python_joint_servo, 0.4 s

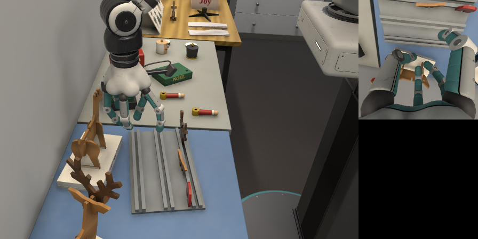R joints -26 50 86 -1 48 -27, 591 262 150, -6 -4 -100, 59 80 -6, 24, tips 0 -18 146, 70 -23 147, 12 16 147, -12 17 147, -70 -23 147. Torso joints 799. Base. Camera 454 952 637, 3 -82 -57, -100 -8 6
arm.servo_j([-0.459, 0.870, 1.496, -0.009, 0.839, -0.467])
arm.gripper.move(0.024)
arm.move_thumb(0.000, -0.018, 0.146)
arm.move_index(0.070, -0.023, 0.147)
arm.move_middle(0.012, 0.016, 0.147)
arm.move_ring(-0.012, 0.017, 0.147)
arm.move_little(-0.070, -0.023, 0.147)
torso.move(0.799)
base.move(0.000, 0.000, 0.000)

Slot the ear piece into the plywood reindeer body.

arm.servo_j([-0.483, 0.817, 1.630, -0.015, 0.742, -1.031])
arm.gripper.move(0.023)
